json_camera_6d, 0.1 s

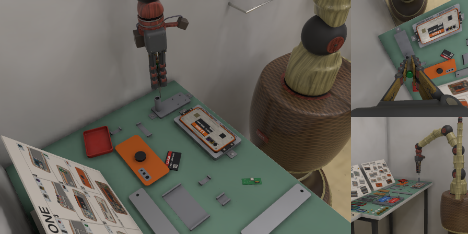R -51 -108 910, 5 69 72, 29 68 -67, 11. Base. Camera 1567, -4 -69 -72
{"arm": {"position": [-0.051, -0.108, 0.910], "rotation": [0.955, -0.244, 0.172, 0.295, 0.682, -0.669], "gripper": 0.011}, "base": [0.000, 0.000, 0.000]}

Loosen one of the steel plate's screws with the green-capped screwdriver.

{"arm": {"position": [-0.035, -0.101, 0.901], "rotation": [0.976, 0.123, -0.181, -0.214, 0.712, -0.669], "gripper": 0.000}, "base": [0.000, 0.000, 0.000]}
